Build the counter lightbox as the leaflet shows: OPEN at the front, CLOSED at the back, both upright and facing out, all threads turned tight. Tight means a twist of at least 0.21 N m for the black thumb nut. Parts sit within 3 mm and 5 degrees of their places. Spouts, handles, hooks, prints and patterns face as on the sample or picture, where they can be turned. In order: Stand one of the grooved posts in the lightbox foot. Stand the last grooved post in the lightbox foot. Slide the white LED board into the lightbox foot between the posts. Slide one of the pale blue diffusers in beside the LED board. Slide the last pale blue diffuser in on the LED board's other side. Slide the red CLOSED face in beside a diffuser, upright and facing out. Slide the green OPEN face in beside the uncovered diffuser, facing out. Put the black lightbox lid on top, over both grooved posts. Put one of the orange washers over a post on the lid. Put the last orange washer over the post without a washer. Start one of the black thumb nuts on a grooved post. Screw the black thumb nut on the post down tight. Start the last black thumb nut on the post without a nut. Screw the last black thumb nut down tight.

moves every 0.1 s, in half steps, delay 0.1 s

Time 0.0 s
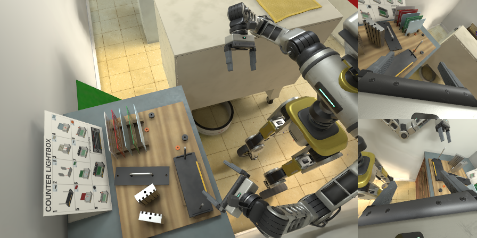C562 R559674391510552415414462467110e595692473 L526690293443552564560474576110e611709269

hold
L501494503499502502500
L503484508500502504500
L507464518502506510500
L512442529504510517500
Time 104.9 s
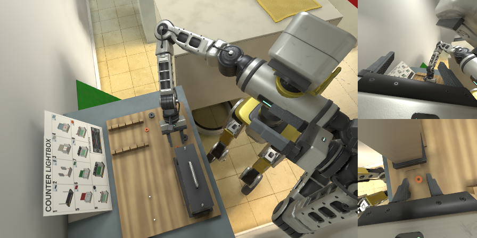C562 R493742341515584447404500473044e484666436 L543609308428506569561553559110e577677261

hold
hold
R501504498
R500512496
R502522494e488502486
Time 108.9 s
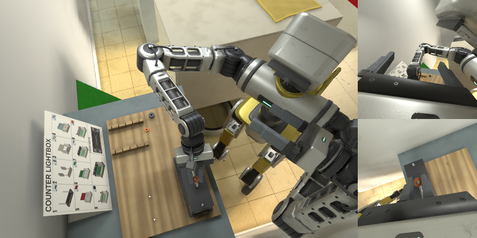C562 R512691286508584446401500486020e473645379 L543609308428506569561553559110e577677261

R522562433498504499500
R512556462498504499500
R503542484
R499524497
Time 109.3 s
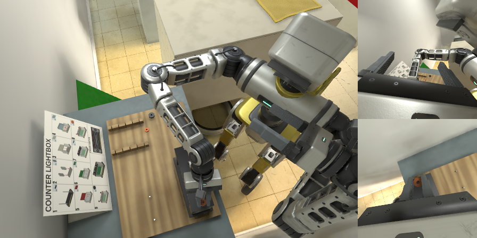C562 R517702272506584446401500489020e477650363 L543609308428506569561553559110e577677261

hold
hold
hold
R499506502
R497510501
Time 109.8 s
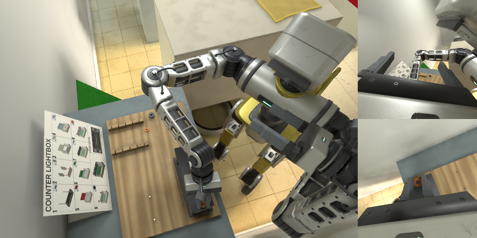C562 R517705271506584446401500489020e477652363 L543609308428506569561553559110e577677261

R498514499
R500512500e501498498
R500514500
R500516500
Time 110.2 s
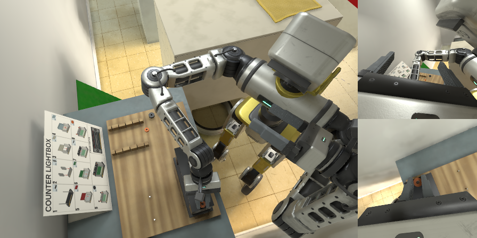C562 R517708271506584446401500489020e477653363 L543609308428506569561553559110e577677261

R500516500
R500512500
hold
R500502500
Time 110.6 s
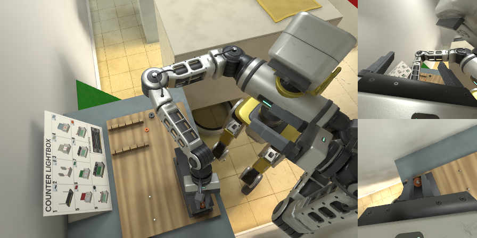C562 R517710271506584446401500489020e477654362 L543609308428506569561553559110e577677261

hold
hold
R500500500500500500520
hold
hold
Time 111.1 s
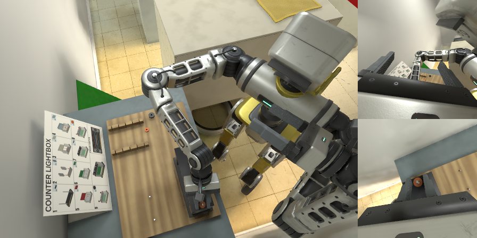C562 R517711271506584446401500489040e477654362 L543609308428506569561553559110e577677261

hold
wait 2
R500486500
R499470502
R493448512
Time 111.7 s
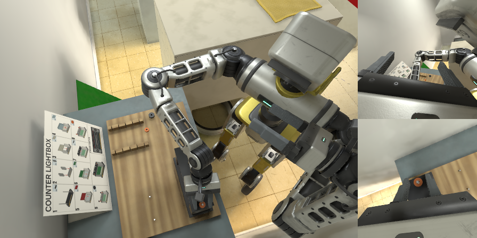C562 R517708271506584445401500489040e477652363 L543609308428506569561553559110e577677261

R482436527500500500504
R466438551
R452454573
R444476585502500501500
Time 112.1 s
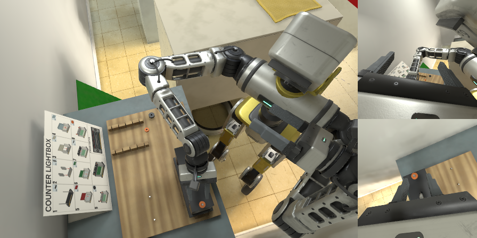C562 R512697279506584445401500489044e475648370 L543609308428506569561553559110e577677261

R441492588e485500607
R440504590
R440508590
R440514590
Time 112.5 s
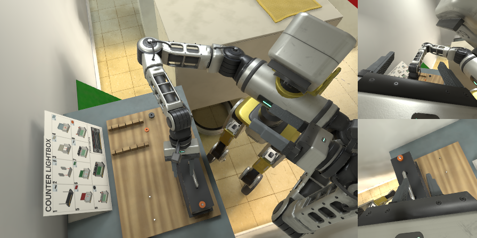C562 R499695298506584446401500489044e471649393 L543609308428506569561553559110e577677261

R440520590
R441524588
R441526588
R444530587503500499500
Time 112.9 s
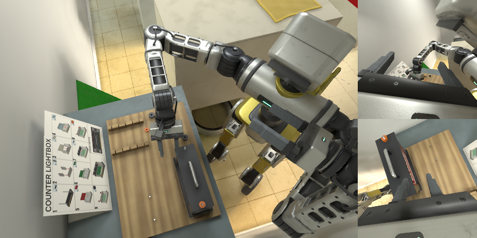C562 R487699317506584446401500489044e474655416 L543609308428506569561553559110e577677261

R444534587
R443538584
R443542582502500501500
R444546581
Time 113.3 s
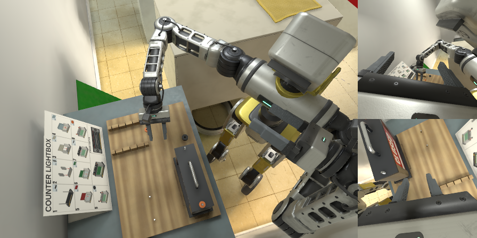C562 R474707336506584446401500489044e483660434 L543609308428506569561553559110e577677261

R447550580
R449556578
R451562575
R454572567
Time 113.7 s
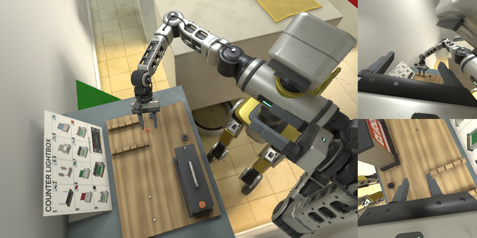C562 R463718352506584447401500489044e492662445 L543609308428506569561553559110e577677261

R460580559502500501500
R471584544
R481580529
R489562515
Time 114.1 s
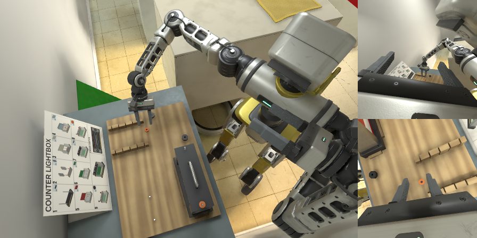C562 R456735364506585447401500489044e494663447 L543609308428506569561553559110e577677261

R495540507
R499518502
hold
R500500500
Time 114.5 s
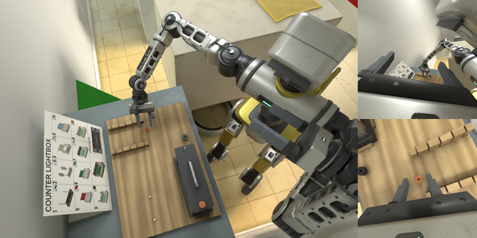C562 R455742365506585447401500489044e492663445 L543609308428506569561553559110e577677261

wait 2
R501506498
R502512496
R500522494
R501530492
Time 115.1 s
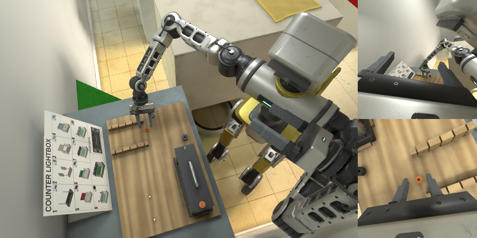C562 R455744365506585447401500489044e491663444 L543609308428506569561553559110e577677261

R501532492
R500530494
R500522496
R499512497
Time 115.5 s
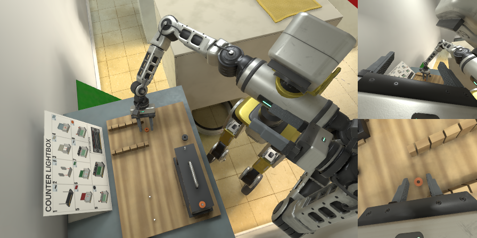C562 R455750363506585447401500489044e488664441 L543609308428506569561553559110e577677261

hold
R502502501
R500500500500500500460
R500500500500500500460
